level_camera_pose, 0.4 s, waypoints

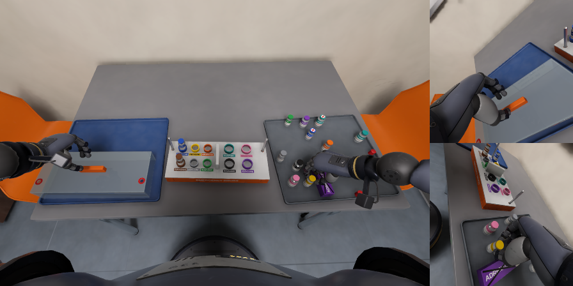R 308 591 241, 0 100 0, -75 0 66, 7, tips 15 31 124, 15 63 126, 7 44 74, -10 40 66, -21 39 60. L -382 511 263, 0 100 0, 1 0 -100, 26, tips 15 -26 124, 24 -67 125, 7 -67 126, -10 -40 66, -21 -39 60. Base. Head -1 58. Camera 1376, 0 85 53, 100 0 0
R577648310500600500425500566007t500500500i500500500m500500500r500500500l500500500 L405628316500600500501500400026t500500500i500500500m500500500r500500500l500500500 B500500500 E500500

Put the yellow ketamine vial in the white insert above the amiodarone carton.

R577647310500600500425500566000t501511496i502489496m500500497r500500497l500500497 Lt500501500
